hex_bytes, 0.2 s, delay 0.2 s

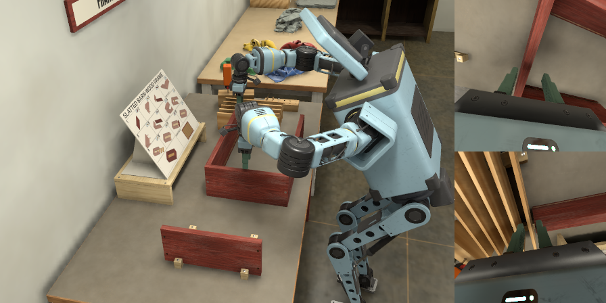R 25 965 1860, -2 100 -2, -22 -2 -98, 25. L 38 938 1366, -2 100 4, 18 -4 98, 50. Base. Camera 1117, -2 55 84, 100 3 0

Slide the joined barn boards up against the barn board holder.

800800800800800800C857F37F48008067F581D8C2800800800
